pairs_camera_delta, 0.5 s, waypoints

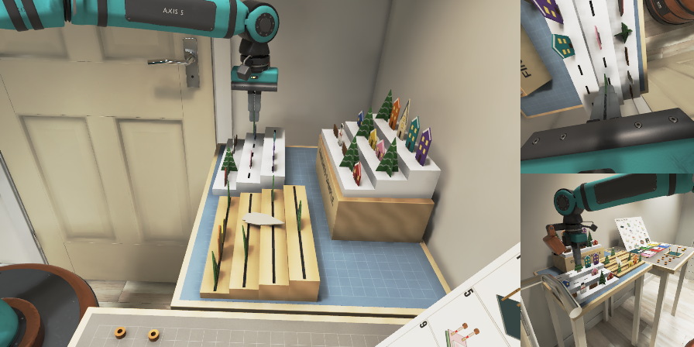R -15 -148 881, -2 85 52, -100 -5 3, 1. Camera 475, 2 -85 -53

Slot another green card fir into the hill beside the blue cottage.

position x=+0 y=+19 z=+37 rotation rx=+0.4 ry=+0.2 rz=+0.2 grip=-1
